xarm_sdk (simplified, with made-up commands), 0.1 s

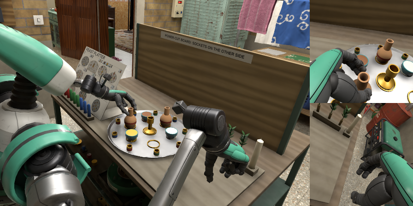R 406 -463 207, 0 0 -100, 98 -19 0, 36, tips 15 21 124, 23 72 125, 6 73 125, -10 40 66, -22 39 59. L 528 86 103, 25 -65 -72, -94 -34 -2, 36, tips 15 -22 124, 23 -72 125, 6 -72 125, -10 -40 66, -22 -39 60. Base. Camera -29 -672 620, 61 65 -45, 75 -65 7
right.set_servo_cartesian([406.0, -463.2, 206.8, -179.8, -0.1, 79.3])
right.set_gripper_position(321)
right.move_thumb(15.1, 21.4, 124.1)
right.move_index(23.4, 72.3, 125.2)
right.move_middle(6.3, 73.0, 125.4)
right.move_ring(-9.8, 40.1, 66.0)
right.move_little(-21.6, 39.3, 59.3)
left.set_servo_cartesian([528.2, 85.9, 103.2, -178.1, -43.8, -71.5])
left.set_gripper_position(315)
left.move_thumb(15.1, -21.5, 124.1)
left.move_index(23.5, -71.9, 125.3)
left.move_middle(6.3, -72.3, 125.4)
left.move_ring(-9.8, -40.5, 66.3)
left.move_little(-21.5, -39.1, 59.7)
base.move(0.0, 0.0, 0.0)

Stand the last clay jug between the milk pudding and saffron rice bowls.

right.set_servo_cartesian([409.8, -447.9, 200.4, -179.8, -0.1, 80.3])
right.set_gripper_position(319)
right.move_thumb(14.9, 21.5, 124.1)
right.move_index(23.4, 71.7, 125.2)
right.move_middle(5.8, 72.3, 125.4)
right.move_ring(-9.8, 40.1, 65.4)
right.move_little(-21.1, 39.0, 59.3)
left.set_servo_cartesian([527.5, 86.3, 118.9, -178.1, -43.7, -71.5])
left.move_thumb(15.2, -21.6, 124.1)
left.move_index(23.4, -72.0, 125.3)
left.move_middle(5.8, -72.2, 125.4)
left.move_ring(-9.8, -40.6, 65.8)
left.move_little(-21.4, -39.1, 59.8)
base.move(0.0, -0.1, 0.0)
